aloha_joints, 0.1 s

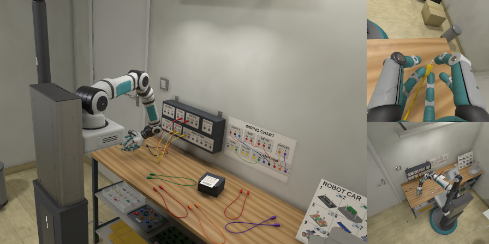R joints -20 77 74 -130 -65 136, 474 335 842, -53 54 -65, 82 53 -23, 40, tips 0 -36 147, 35 -11 146, 21 29 147, 0 11 145, -7 -10 145. Torso joints 837. Base. Camera -544 -1134 1688, 68 65 -34, 71 -70 9
[-0.346, 1.352, 1.292, -2.272, -1.140, 2.373, 0.25, 0.000, -0.036, 0.147, 0.035, -0.011, 0.146, 0.021, 0.029, 0.147, 0.000, 0.011, 0.145, -0.007, -0.010, 0.145, 0.837, 0.000, 0.000, 0.000]

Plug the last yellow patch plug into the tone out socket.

[-0.347, 1.311, 1.326, -2.276, -1.149, 2.381, 0.16, 0.000, -0.036, 0.147, 0.035, -0.011, 0.146, 0.021, 0.030, 0.147, -0.003, -0.001, 0.140, -0.003, 0.001, 0.142, 0.837, 0.000, 0.000, 0.000]
